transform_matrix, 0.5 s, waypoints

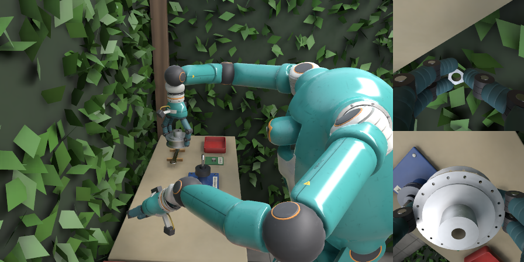R 493 -174 171, -1 1 -100, 78 -63 -1, 68, tips 0 -47 145, 12 37 146, -12 39 146. L 569 164 94, 66 -44 -61, 67 71 22, 6, tips 0 13 145, 12 -9 147, -12 -12 146. Base. Camera 355 895 652, 6 -92 -39, -100 -6 -1
right matrix: 0.629 0.778 -0.009 0.493 0.778 -0.629 0.013 -0.174 0.004 -0.015 -1.000 0.171; gripper: 0.068; thumb: 0.000 -0.047 0.145; index: 0.012 0.037 0.146; middle: -0.012 0.039 0.146
left matrix: -0.336 0.670 0.662 0.569 0.550 0.710 -0.439 0.164 -0.764 0.217 -0.607 0.094; gripper: 0.006; thumb: 0.000 0.013 0.145; index: 0.012 -0.009 0.147; middle: -0.012 -0.012 0.146
base: 0.000 0.000 0.000

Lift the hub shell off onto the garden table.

right matrix: 0.646 0.763 -0.003 0.529 0.763 -0.646 0.014 -0.187 0.009 -0.011 -1.000 0.093; gripper: 0.053; thumb: 0.000 -0.025 0.143; index: 0.012 0.018 0.143; middle: -0.012 0.020 0.143
left matrix: -0.336 0.670 0.662 0.569 0.551 0.710 -0.439 0.164 -0.764 0.217 -0.607 0.094; gripper: 0.000; thumb: 0.000 0.005 0.142; index: 0.012 -0.003 0.144; middle: -0.012 -0.006 0.143
